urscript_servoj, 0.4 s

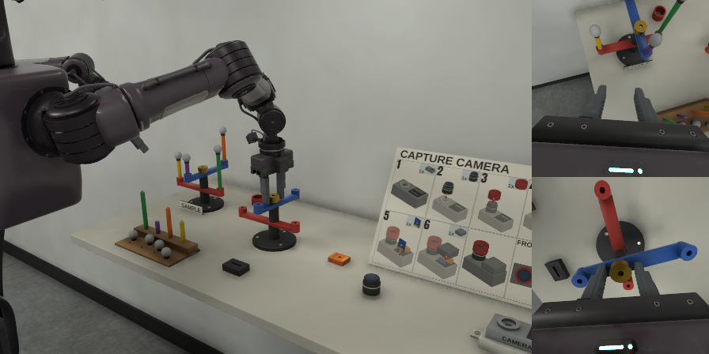R joints 107 23 -128 66 -67 26 -126, 610 -218 982, 0 0 -100, 98 -17 0, 42. L joints 104 65 -100 116 -62 -10 -61, 544 222 1070, 50 -18 -85, -35 -94 0, 42. Torso joints 781. Base. Camera -416 -997 1483, 74 58 -33, 61 -79 -3
servoj([1.8646, 0.3940, -2.2367, 1.1535, -1.1626, 0.4587, -2.2027]) # right
rq_move(157) # right
servoj([1.8171, 1.1380, -1.7476, 2.0298, -1.0819, -0.1740, -1.0576]) # left
rq_move(158) # left
set_torso([0.781])
set_base([0.000, 0.000, 0.0000])

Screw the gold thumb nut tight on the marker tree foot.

servoj([1.9264, 0.3580, -2.3692, 1.1922, -1.0465, 0.5396, -2.8158]) # right
rq_move(250) # right
servoj([1.8159, 1.1375, -1.7483, 2.0297, -1.0805, -0.1753, -1.0580]) # left
set_base([0.000, 0.000, 0.0002])
